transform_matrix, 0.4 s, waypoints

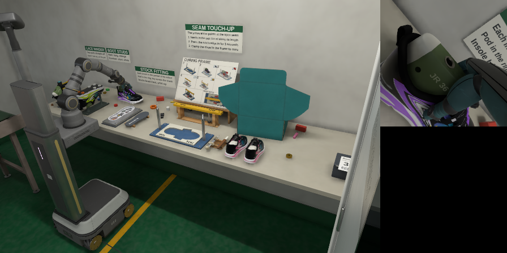R 616 37 71, 2 -4 -100, 100 5 2, 55, tips 12 1 106, 18 70 105, 4 68 105. Base. Camera -929 -1600 922, 72 49 -48, 53 -85 -7
matrix: -0.048 0.999 0.017 0.616 0.998 0.049 -0.037 0.037 -0.038 0.015 -0.999 0.071; gripper: 0.055; thumb: 0.012 0.001 0.106; index: 0.018 0.070 0.105; middle: 0.004 0.068 0.105
base: 0.000 0.000 0.000

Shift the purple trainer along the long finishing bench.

matrix: -0.048 0.999 0.017 0.616 0.998 0.049 -0.040 0.037 -0.040 0.015 -0.999 0.070; gripper: 0.043
